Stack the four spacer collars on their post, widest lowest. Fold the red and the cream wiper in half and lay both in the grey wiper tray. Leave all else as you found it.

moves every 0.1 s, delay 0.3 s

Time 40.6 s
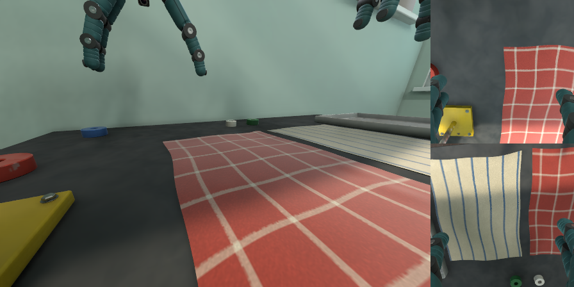C518 R567475312500600501407500463126t500425646i512574647m488574647e627443279 L475487311500600500593500538126t500575645i512426647m488426647e411441276 E479517

hold
R500497500 L500497500
R500490500e500500506 L500490500e501499501
R500481499501500500500e499495508 L500481499501500500500e502494501
R500474500e498489508 L501474500e503487500
R501473499e497486507 L500473500e504484499
R500476500e498483504 L500476500e504483498
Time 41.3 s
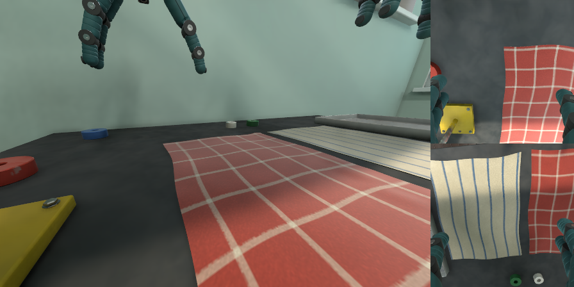C518 R567474312500600501407500463126t500425646i512574647m488574647e627445280 L475486311500600500593500538126t500575645i512426647m488426647e411442276 E479517

R500481500e500482500 L500481500e503484498
R500482500501500500500e500481499 L500482500e502484497
R501481500e500480499 L500482500e503484497
R501483500500500499500e501478498 L500484500e503484496
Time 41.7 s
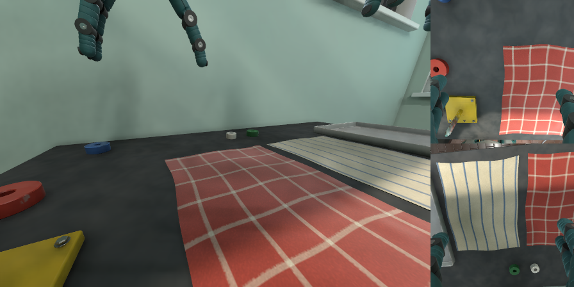C518 R567472311499600501407500463126t500425646i512574647m488574647e627449281 L476484309500600501593499538126t500575645i512426647m488426647e412445274 E479517

R500490501499501499500e501481498 L500492500e502489497
Re500492500 L500500501499500500500e501499499
R500502501
hold
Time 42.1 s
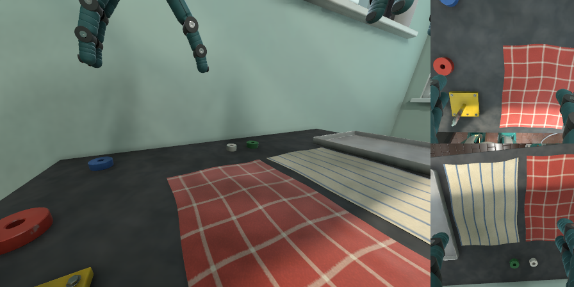C518 R568474310499600502407500463126t500425646i512574647m488574647e627449280 L476486308500600501593499537126t500575645i512426647m488426647e414447272 E479517

L500498500
R500498499
E506502
E527508
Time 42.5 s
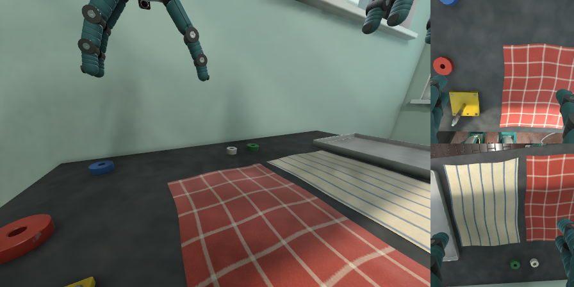C518 R568477310500600501407500463126t500425646i512574647m488574647e627450279 L476489308500600500593500538126t500575645i512426647m488426647e415450271 E479517

E559518
E590528
E608534
E607534
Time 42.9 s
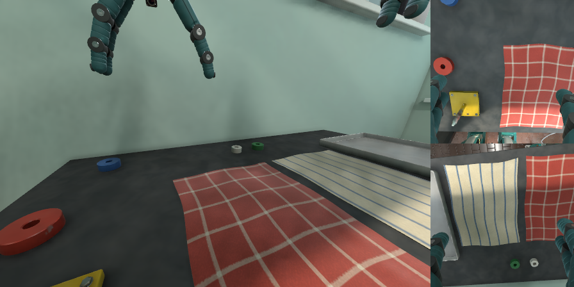C519 R572476306500600501405500469126t500425646i512574647m488574647e630449272 L481489310500600500595500532126t500575645i512426647m488426647e417450276 E482518

E586527
hold
hold
hold
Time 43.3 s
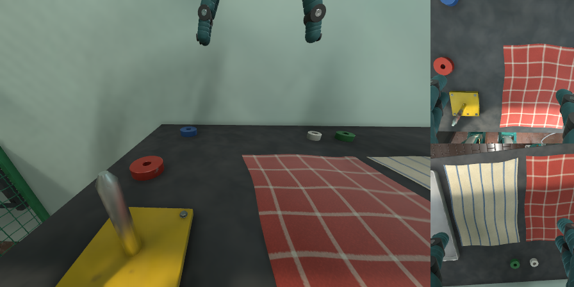C525 R597474274500600501400500506126t500425646i512574647m488574647e638447220 L513486311500600500600500495126t500575645i512426647m488426647e442447304 E504525

hold
hold
hold
hold
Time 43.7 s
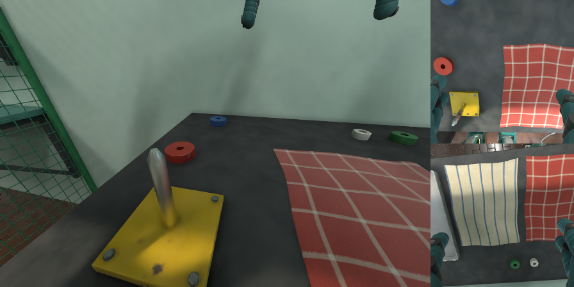C529 R603472256500600501403500524126t500425646i512574647m488574647e635445196 L528485308500600500597500477126t500575645i512426647m488426647e456445313 E514528

hold
R500500500500499500500
R500501501
R501502502500498501500
R501503502500496501500
R502503503500495501500
R502504504501495501500e502507503
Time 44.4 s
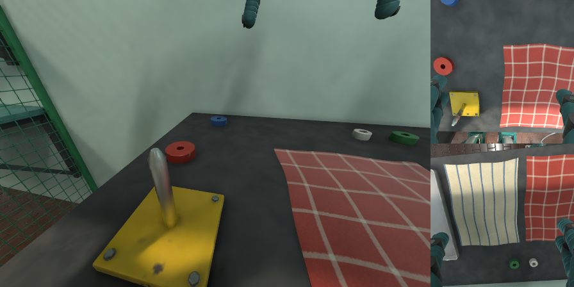C529 R604472256500600501403500523126t500425646i512574647m488574647e635445196 L528485308500600500597500477126t500575645i512426647m488426647e456445313 E514529

R501505505501494501500e502507504
R501505505501492501500e502506503
R502506506501491502500e501504503
R502507508501490502500e502506504
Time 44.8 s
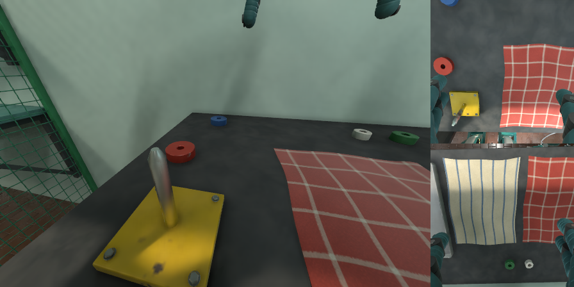C529 R604474257499600501401498517126t500425646i512574647m488574647e635446197 L528485308500600500597500477126t500575645i512426647m488426647e456445313 E514529

R501508508501489502500e502507506
R500508509501488502500e502507507 L500500500
R500509510501487502500e502507508
R499509512501486502500e502506510
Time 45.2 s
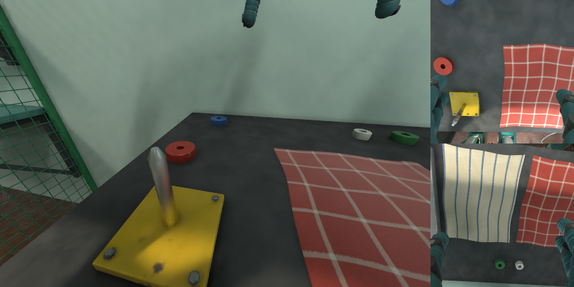C529 R605477261496600502400496501126t500425646i512574647m488574647e636449198 L528485308500600500597500477126t500575645i512426647m488426647e456445313 E514529

R498508513502485502500e502507511
R497509513502484502500e502507510
R497509513501484501500e502507513
R496508514501483501500e501504515
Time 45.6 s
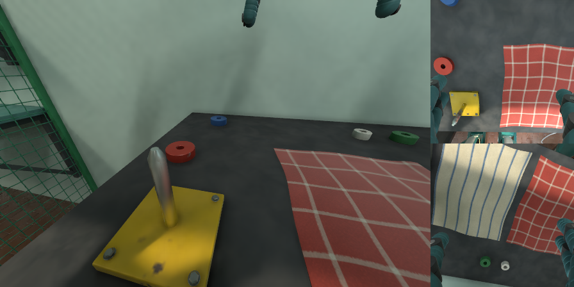C529 R604481265492600502402493481126t500425646i512574647m488574647e636452201 L528484308500600500597500477126t500575645i512426647m488426647e456445313 E514529

R495508515502482501500e501504513
R494508515502482501500
R493507515502483500500e500502515
R493506515502483499500e499499516
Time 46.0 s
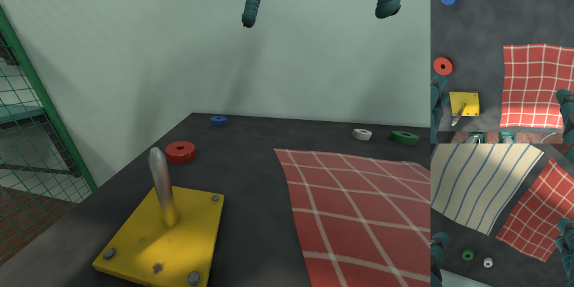C529 R602484271490599502410491457126t500425646i512574647m488574647e637454207 L528485308500600500597500477126t500575645i512426647m488426647e456445313 E514529

R493505514501482499500e499498515
R493505514501482499500e498495515
R493505513501483499500e498496514
R493503512501484498500e498494512
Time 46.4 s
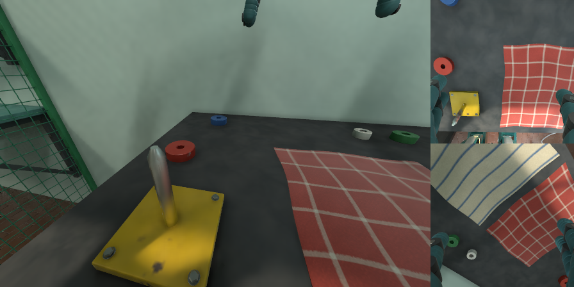C529 R599487278490599502425493434126t500425646i512574647m488574647e637454213 L528484308500600500597500477126t500575645i512426647m488426647e457445313 E514529

R494503511501485498500e497493512
R495501511501486498500e497491510
R495502510501486498500e497494511
R495500508501487497500e497491508
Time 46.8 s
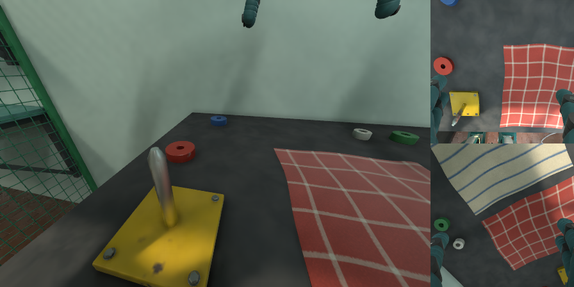C529 R596489282491600500442495419126t500425646i512574647m488574647e636453220 L528485308500600500597500477126t500575645i512426647m488426647e456445313 E514529

R496501507500489497500e497493509
R497500506500490498500e497494508
R498500505500491498500e498493504
R498500504500493498500e498494504
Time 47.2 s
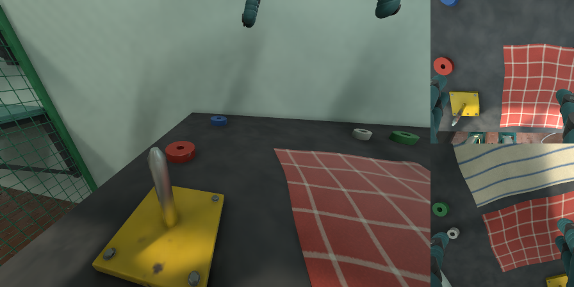C529 R593489287496600500462498408126t500425646i512574647m488574647e635450225 L528484308500600500597500477126t500575645i512426647m488426647e456445313 E514529

R498500504500494498500e499496503
R499500503500495499500e499498503
R500500502
R500500501500499500500
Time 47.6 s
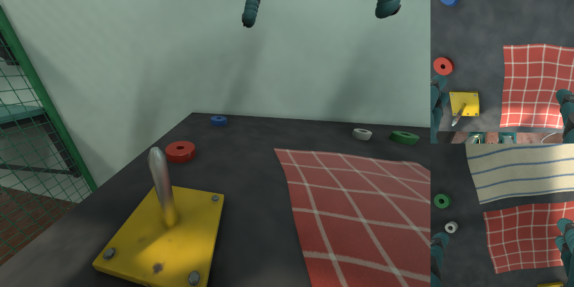C529 R592489289499600500473499404126t500425646i512574647m488574647e634447227 L528484308500600500597500477126t500575645i512426647m488426647e456445313 E514529

hold
hold
hold
B500499500
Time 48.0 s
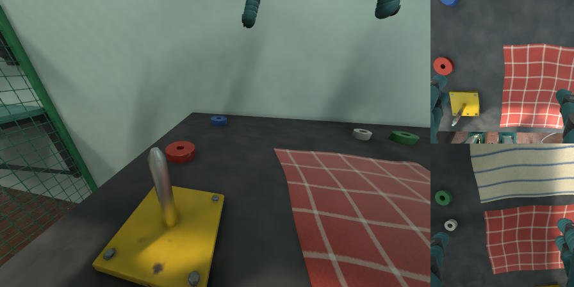C529 R592490290500600500477500403126t500425646i512574647m488574647e633446228 L528485308500600500597500477126t500575645i512426647m488426647e456445313 E514529

B499496500
B499492500
B498488500
B498484501
B497480501
B497477501
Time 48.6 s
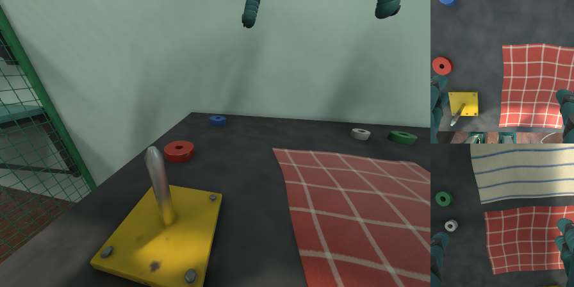C529 R592489290500600500477500403126t500425646i512574647m488574647e633446228 L528485308500600500597500477126t500575645i512426647m488426647e457445313 E514529

B496474501
B495471501
B495468501
B495466501
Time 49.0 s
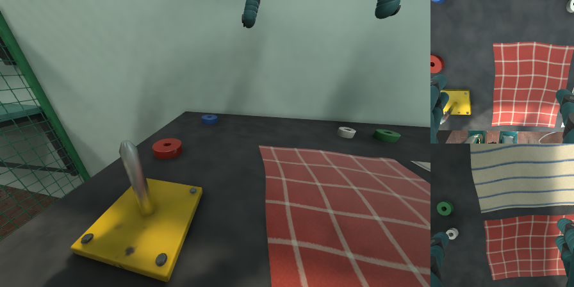C529 R592489290500600500477500403126t500425646i512574647m488574647e633446228 L528485308500600500597500477126t500575645i512426647m488426647e457445313 E514529

B495464501
B495463501
B494462501
B494462502
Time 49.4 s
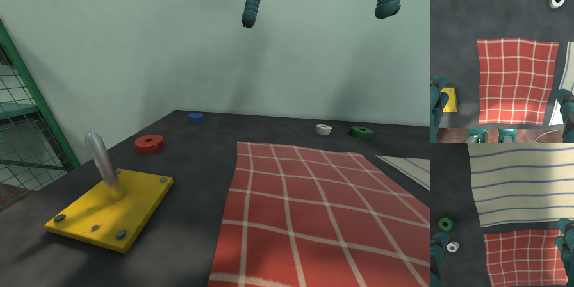C529 R592489290500600500477500403126t500425646i512574647m488574647e633446228 L528485308500600500597500477126t500575645i512426647m488426647e457445313 E514529

B494461502
B494461501
B494462501
B495464501
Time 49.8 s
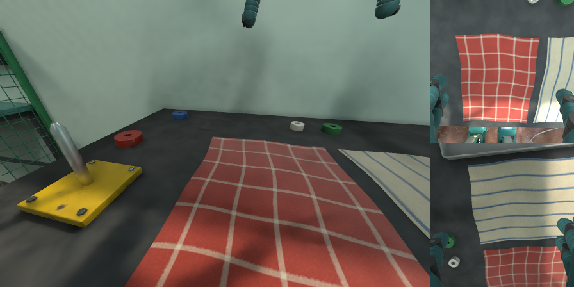C529 R592489290500600500477500403126t500425646i512574647m488574647e633446228 L528485308500600500597500477126t500575645i512426647m488426647e456445313 E514529

R499500500 B495465501
B495467501
B495469501
B496471501
